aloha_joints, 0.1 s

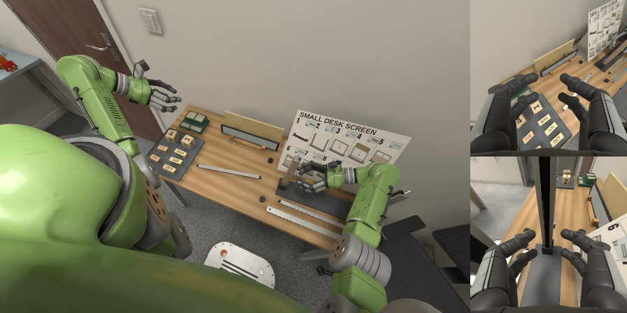R joints 14 -2 53 40 113 -142 42, 488 -91 884, -14 85 -51, 99 17 2, 39, tips 19 -28 147, 18 27 147, -18 28 147, -18 -28 147. L joints 55 -4 87 39 114 -146 82, 484 439 1101, 60 -47 -64, -61 -79 1, 34, tips 19 25 146, 18 -25 146, -18 -25 146, -18 25 146. Torso joints 706. Base. Camera 97 28 1538, 49 21 -85, 40 -92 0
[0.963, -0.078, 1.516, 0.674, 1.985, -2.542, 1.425, 0.27, 0.019, 0.025, 0.146, 0.018, -0.025, 0.146, -0.018, -0.025, 0.146, -0.018, 0.025, 0.146, 0.241, -0.031, 0.920, 0.694, 1.973, -2.478, 0.741, 0.31, 0.019, -0.028, 0.147, 0.018, 0.027, 0.147, -0.018, 0.028, 0.147, -0.018, -0.028, 0.147, 0.706, 0.000, 0.000, 0.000]

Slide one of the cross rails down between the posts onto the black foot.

[0.964, -0.078, 1.516, 0.674, 1.985, -2.541, 1.425, 0.27, 0.019, 0.024, 0.146, 0.018, -0.025, 0.146, -0.018, -0.025, 0.146, -0.018, 0.024, 0.146, 0.226, -0.090, 0.992, 0.779, 1.867, -2.487, 0.783, 0.32, 0.019, -0.027, 0.147, 0.018, 0.028, 0.147, -0.018, 0.028, 0.147, -0.018, -0.027, 0.147, 0.706, 0.000, 0.000, 0.000]
